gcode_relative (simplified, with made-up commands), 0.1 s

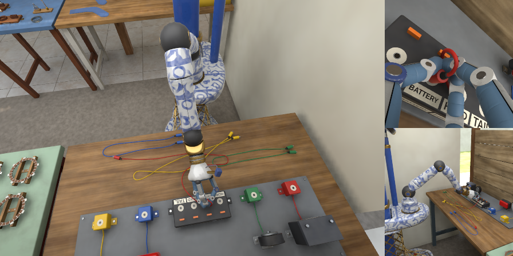R 744 9 80, 88 11 -46, 19 -97 12, 6, tips 0 -15 145, 3 -6 145, 8 8 143. Base. Camera 836 -33 764, -52 2 -85, 7 100 -2

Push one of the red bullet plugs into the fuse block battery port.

G91 G1 X2.1 Y1.5 Z1.1 A0.0 B0.0 C0.0 S7.4
M100 (thumb) 0.0 -33.3 22.7
M100 (index) 36.8 20.9 41.9
M100 (middle) -34.5 20.2 39.9
